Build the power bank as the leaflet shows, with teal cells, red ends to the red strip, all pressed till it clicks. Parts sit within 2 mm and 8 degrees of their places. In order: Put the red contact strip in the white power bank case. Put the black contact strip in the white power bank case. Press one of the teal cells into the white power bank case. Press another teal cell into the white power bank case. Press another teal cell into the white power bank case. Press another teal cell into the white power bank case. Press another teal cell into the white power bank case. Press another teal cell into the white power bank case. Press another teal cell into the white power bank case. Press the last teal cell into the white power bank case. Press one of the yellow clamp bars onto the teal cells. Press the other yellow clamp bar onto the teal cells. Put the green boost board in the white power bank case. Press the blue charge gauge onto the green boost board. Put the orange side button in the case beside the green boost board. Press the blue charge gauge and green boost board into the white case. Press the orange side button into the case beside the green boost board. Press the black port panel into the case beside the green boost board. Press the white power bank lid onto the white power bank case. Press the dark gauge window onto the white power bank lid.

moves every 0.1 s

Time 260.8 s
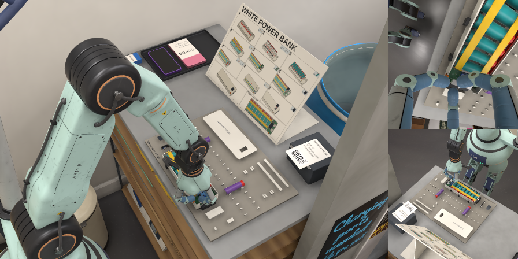C548 R498753411509599505589490543014t500485632i513507632m487507632e458614383

R503501502501492496500
hold
hold
R500500500500499500500
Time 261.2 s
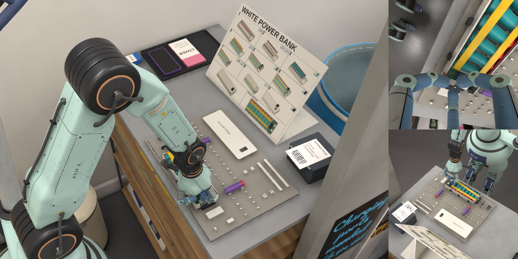C548 R498753412512599507586486550014t500485633i513507632m487507632e458614383

hold
hold
R500501500
hold
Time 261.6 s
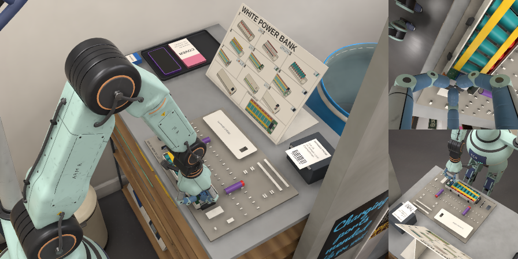C548 R499753412512599507585486550014t500485633i513507632m487507632e458614383

R499502499500501501500
hold
R500501500
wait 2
R500501500
